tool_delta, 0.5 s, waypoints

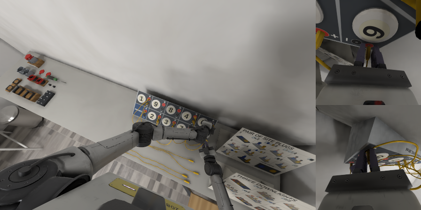R 335 834 29, 2 46 89, -86 47 -22, 11. L 356 738 140, 67 60 43, 5 -62 78, 19. Base. Head 20 69. Camera 913, 0 93 36, 100 0 0

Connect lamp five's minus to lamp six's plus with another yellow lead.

R502500504500501500489 L498502496 B500500500 E501500
